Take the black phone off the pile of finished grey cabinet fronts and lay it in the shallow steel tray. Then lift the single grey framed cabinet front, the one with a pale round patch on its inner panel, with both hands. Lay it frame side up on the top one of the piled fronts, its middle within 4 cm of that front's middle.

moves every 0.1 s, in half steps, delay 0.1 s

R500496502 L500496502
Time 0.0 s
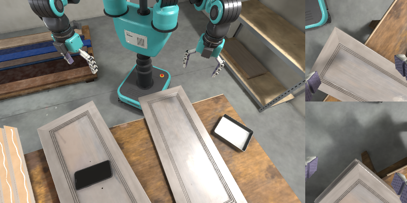C560 R427618361500600500591500458116e437519460 L555620359500600500591500458116e529508448

R499498504
R499502504
R499508504e499512496 Le500510502
R500512502e499520496 L499494504e498516508
R500518502e499526496 Le495522511
R500522502e499532496 Le495526513
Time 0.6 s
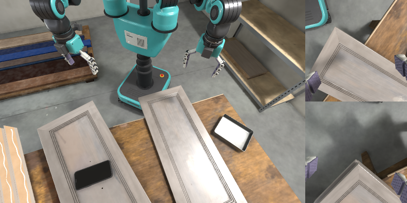C560 R427620361500600501591500458116e437520460 L555620359500600500591500458116e529508448

R499530504e499536498 Le494530515
R499534504e499540496 Le494534517
R500540502e499546496 Le494538517
R500544502e499550496 Le493544519
R500548502e499554496 Le493548521
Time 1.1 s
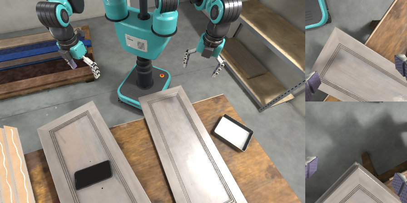C560 R427627361500600501591500458116e437526460 L555620359500600500591500458116e528514452

R499550504e499556498 Le493550521
R499554504e499558496 Le493552519
R499556504e499560496 Le493552519
R500558502e499560496 Le494554517
R500558502e500560494 Le494554515
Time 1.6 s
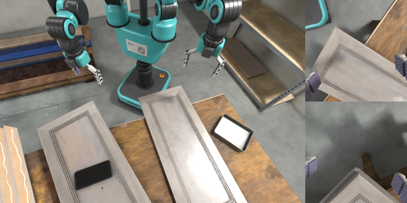C560 R427638361500600501591500458116e437537460 L555620359500600500591500458116e526524456

R500558502e500560494 Le497554514
R500556502e499560496 Le497554512
R498556501e499560496 Le497554512
R498554501e499558496 Le498554510
R499552504e499558498 Le498554508
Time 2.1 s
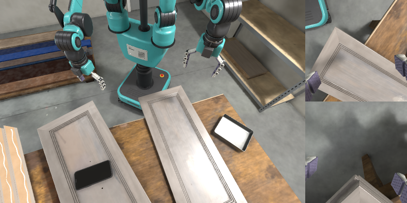C560 R427650361500600501591500458116e437548459 L555620359500600500591500458116e525534460

R499548504e500556500 Le498556508
R499544504e500556500 Le499556506
R500540502e500556500 L500498502e499556504
R500536502e500548500 Le500548502
R500532502e500540498 Le500540500
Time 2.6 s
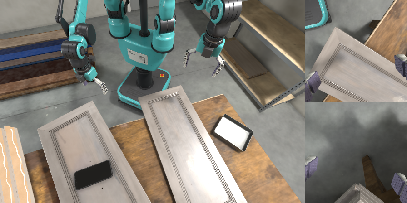C560 R427660361500600501591500458116e437559460 L555620359500600500591500458116e525545462

R500526502e499532498 Le500530500
R500520502e499526496 L499498504
R500514502e499520496
R500508502
hold
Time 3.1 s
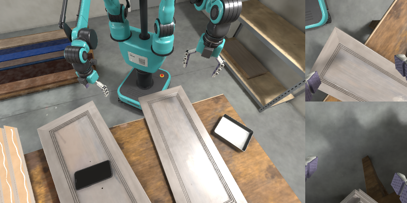C560 R427665361500600501591500458116e437565460 L555620359500600500591500458116e525551462

hold
hold
L475504477495506505500
L449512450489510510496
L422518423484516515500
L410522407481520518494
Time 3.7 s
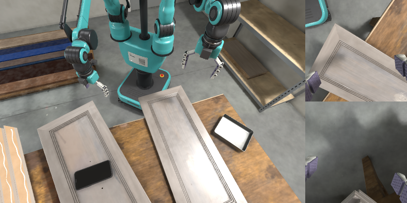C560 R427665361500600500591500458116e437566460 L552621356498600498590501456116e525552461

L401524401481522520500
L396524398478522521497
L394524395478522521500
L394524395478522523500
L394524395478522523500
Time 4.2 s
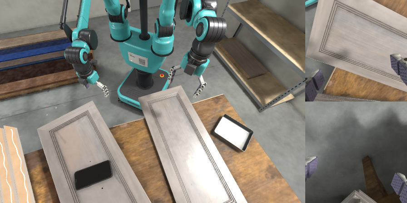C560 R427665361500600500591500458116e437566460 L533626337485598487582505443107e525554451

L396524396478522523496
L394524395478524521500
L394524395478524521500
L395522393478522521497
L394524395478522523495
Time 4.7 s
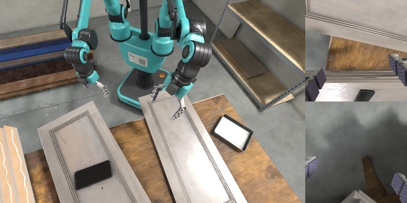C560 R427665361500600500591500458116e437566460 L512632316468592478571508430103e525559436

L396524396478522523500
L396524396478522523500
L396522396476522523500
L396522396476522521495
L394522395478522521500
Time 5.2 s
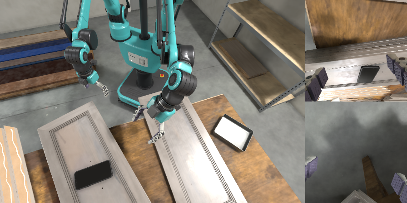C560 R427665361500600500591500458116e437566460 L492637295451583472558507419098e522568419

L398522396478522521500
L402522404478520521500
L413520412481518520497
L425516428484516517500
L440512442486512513500
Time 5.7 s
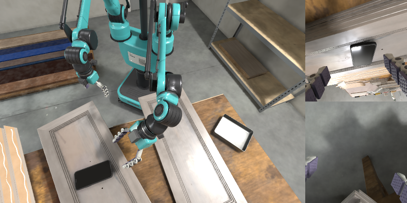C560 R427665361500600500591500458116e437566460 L472642274436571470545503411090e518586400

L462506464489508510500
hold
L493496494
hold
hold
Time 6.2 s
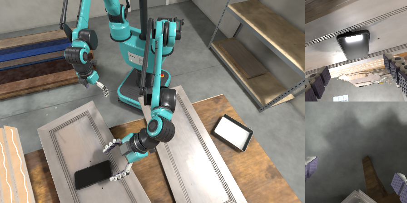C560 R427665361500600500591500458116e437566460 L465644267430565470539500408090e517598393

hold
hold
hold
L499494504
L499492506
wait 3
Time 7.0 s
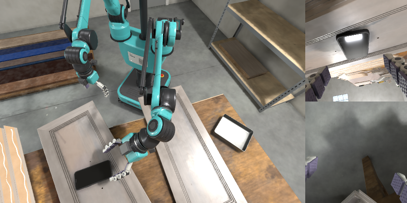C560 R427665361500600501591500458116e437566460 L464644267430565470539500408090e517597393

hold
L483510496
L468526488
L451542482
L448550479
L452552484
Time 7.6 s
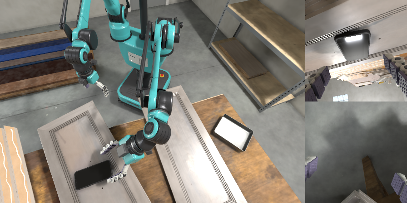C560 R427665361500600500591500458116e437566460 L461647265430565470539500408090e515602391

L466550489
L479544495
L486534497
L494520500
hold
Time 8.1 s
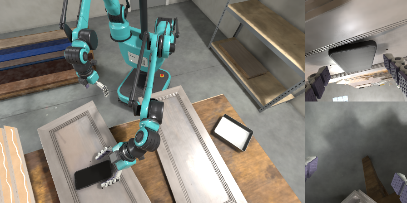C560 R427665361500600500591500458116e437566460 L454657262430565470539500408090e512610388

hold
L499496504500500500460
hold
L500496502
hold
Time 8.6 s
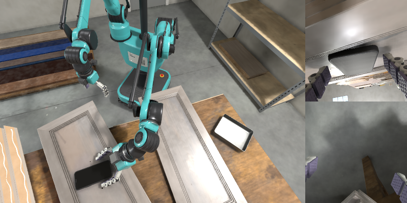C560 R427665361500600501591500458116e437566460 L454659262430565470539500408083e512611388

hold
hold
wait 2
L503480505
L507464506
L510448509
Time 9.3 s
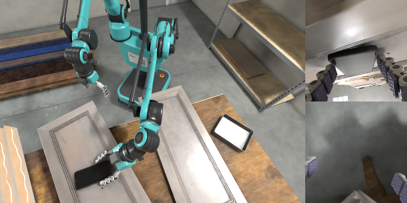C560 R427665361500600501591500458116e437566460 L454659262430565470539500408069e512611388

R499496504 L512444509
L508456508
hold
hold
hold
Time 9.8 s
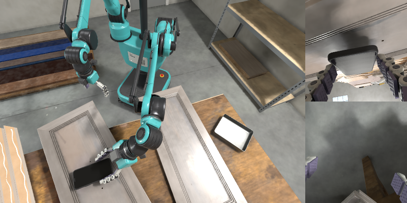C560 R427665361500600501591500458116e437566460 L456651263430565470539500408069e513608389

hold
hold
L522488510500492500500
L547482518500484500500
L581478530500472500500
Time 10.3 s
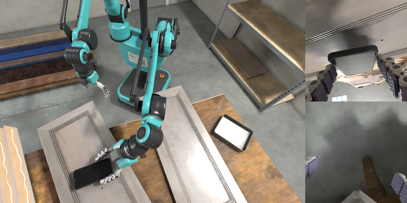C560 R427666361500600501591500458116e437566460 L457650263431565469541500409069e513606389

L607478543500464500500
L620484548500456500500
L626492550500452500500
L626500550500450500500
L624502549500450498500
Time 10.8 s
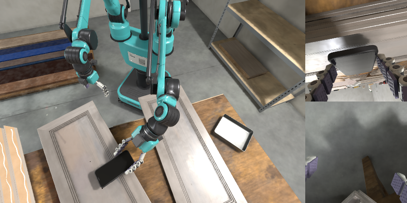C560 R427665361500600501591500458116e437566460 L478648270441564451564500423069e519582403

L624504547500448498500
L622504547500448498500
L624504547500448500500
R503496503498500500497 L624504547500448500500
R523498506493506494500 L627504546500448500500
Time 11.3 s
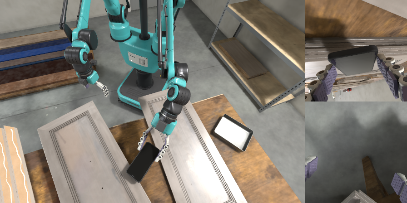C560 R427665361500600501591500458116e437566460 L503650279462565434587500450069e524569418

R549498510488512489492 L625504545500448500500
R581500516482520483500 L625504545500448500500
R603500517478526480496 L624502547500446500500
R615502520475528477500 L624502547500446498500
R623500520473530475496 L626504548500446498500
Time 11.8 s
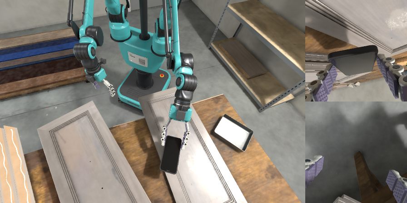C560 R440666363508599490585488449104e439563465 L528651288487565425599501484069e526563427

R625500521472530472500 L625504545500448498500
R625500521472530472495 L627504546500448500500
R625500521472530472500 L625502545498448500500
R625500521472530472496 L627502546498446500500
R625500521472530472500 L624504547499446498500
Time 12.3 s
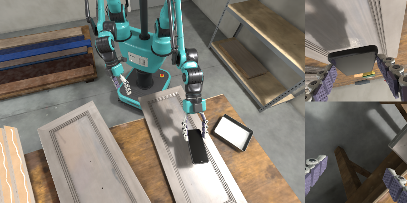C560 R465667366520593469569464437091e444558475 L553653297514565425598501519069e528560433

R626500523472530472496 L626504548500446498500
R626500523472530472500 L626504548500446498500
R624498523472530472495 L624506547500446498500
R622498522471530474500 L622514547500446498500
R620498522471528474497 L615522545499448498500
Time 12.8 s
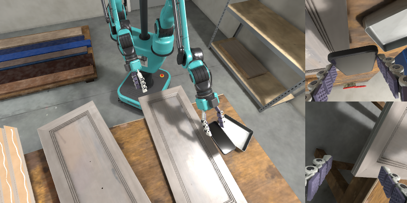C560 R490668370526581447547441434080e449556481 L578655306540565435585500553069e531560433

R611498519475526475500 L603530540499452498500
R598498518477522478500 L588534534500458500500
R581498516482518481500 L569532528500466500500
R565498514485514486500 L552526521500474500500
R541496510 L533516515500482498500
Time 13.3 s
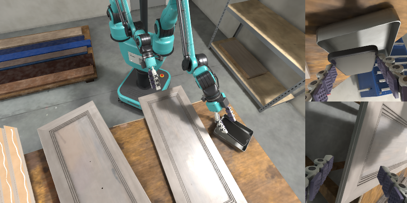C560 R510668373526567431526426438077e457558480 L596662313557565449566501575069e535563428

R521496505495504495500 L517506508
R507496504
hold
hold
hold
hold
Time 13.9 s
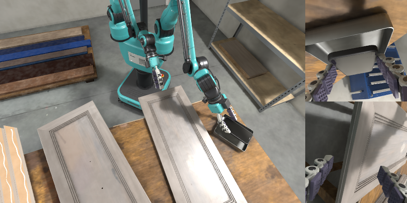C560 R514668374527564428522423440077e460558479 L599664314560565453562500579069e536565425

hold
R497494503
hold
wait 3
L500498502
L497502503
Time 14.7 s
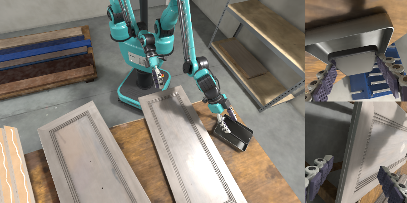C560 R513668374527564428522423440077e459558479 L599664314560565453562500579069e536565425

L497506503
L497508503
L497508503
L500510502
L500510502
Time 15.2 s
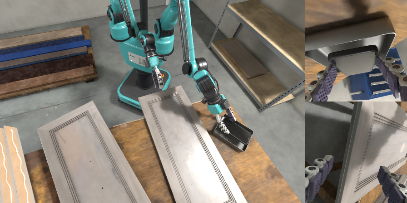C560 R513668374527564428522423440077e459558479 L599666315560565453562500579069e536566424

L500510502
L499510504
L499510504
L499510504
L500510502
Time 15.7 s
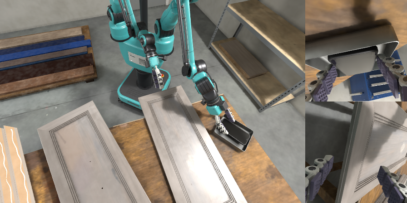C560 R513668374527564428522423440077e459558479 L599669315560565453562500579069e537567422

L498510501
L498508501
L498508501
L500508502
L500510502
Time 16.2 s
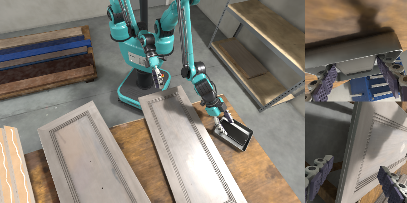C560 R513668374527564428522423440077e459558479 L599672314560565453562500579069e537569421

L499510504
L499508504
L500494502
L500494502
hold
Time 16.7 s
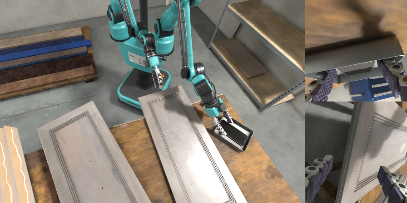C560 R513668374527564428522423440077e459558479 L599674314560564453562500579069e538569419

hold
hold
hold
L500496502500500500511
hold
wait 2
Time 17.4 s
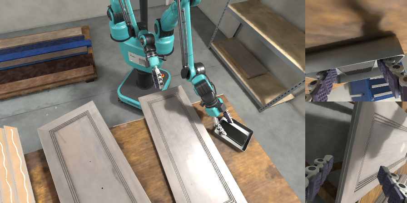C560 R513668374527564428522423440077e459558479 L599674314560565453562500579074e538569420

R500498502500500500495
R503510488 L499476504
R509526471500500500491 L500450502
R515540454 L496424499498502508500
R519548449 L494410492495506519495
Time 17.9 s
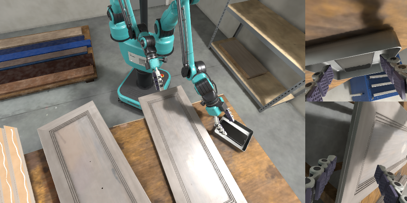C560 R514671371527564428522423440068e461559477 L599670314560565453562500579080e537568421

R518544453 L493416486492512533500
R514534462500500500492 L492430484490514541492
R508522475 L492446482489516545500
R505510487500500500471 L491454479488516547500
R501502496 L489460477488518549500
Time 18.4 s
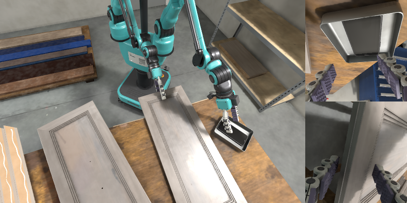C560 R517679363527564428522423440056e466566466 L597657311539574446565518573072e537562431

L489462477488518549495
L489466477487518550500
L489466477487518550500
L489468479487518550500
L489468479486518548495
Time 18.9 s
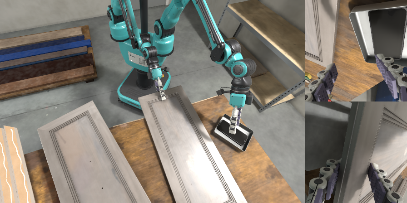C560 R518679362527562426521421442043e467567465 L595650306507578438562545564067e542563433

R499500504 L489474479486518548500
L489478479487518550500
R499488504509500504500 L489482477487518550500
R499472504513500505500 L491486479487518550495
R500444502517500506500 L491492479487518550500
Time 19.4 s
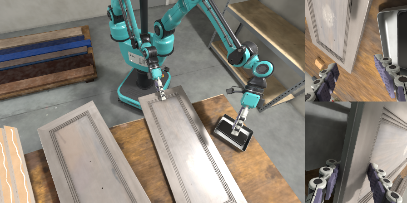C560 R518678362527561426521421443042e467567465 L593646301474570433550569553059e551568428

R500418500523500508500 L490496481487518550497
R500398498525500508500 L490502481490518549500
R501388496527500509500 L490508481490518549500
R504382493526500511500 L490512481490518549500
R505380489526500511500 L490518481488518549495
